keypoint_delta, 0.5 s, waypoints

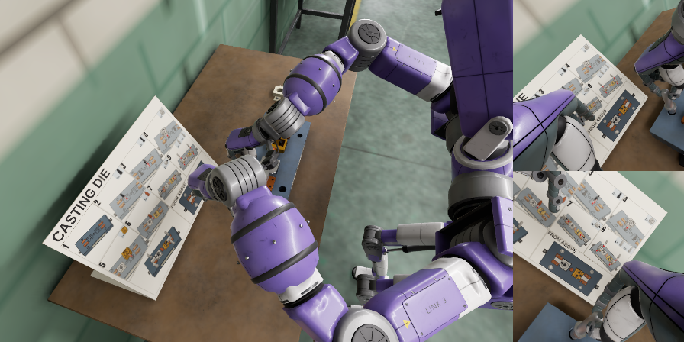R -52 673 492, -1 100 1, -95 -1 32, 4, tips 16 33 124, 17 58 126, 7 45 63, -10 43 56. L -102 598 341, 0 100 0, 74 0 -67, 71, tips 15 12 123, 15 -105 124, 6 -44 74, -10 -40 66. Base. Camera 792, -1 82 57, 100 2 0

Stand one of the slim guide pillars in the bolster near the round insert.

R502512498491500507500499504t503513496i501486494r500500500 L500500500504500496497500502t500500500i500500500m500500500r500500500 B500500500
